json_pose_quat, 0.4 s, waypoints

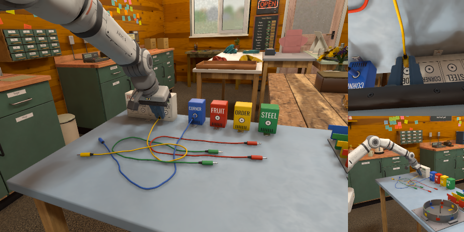R 789 285 47, 48 14 -86, -29 96 0, 10. Camera 290 -189 312, 72 59 -37, 62 -78 -4
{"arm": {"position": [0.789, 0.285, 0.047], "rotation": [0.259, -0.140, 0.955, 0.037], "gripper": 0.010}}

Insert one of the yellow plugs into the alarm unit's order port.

{"arm": {"position": [0.796, 0.286, 0.047], "rotation": [0.259, -0.146, 0.954, 0.040], "gripper": 0.000}}
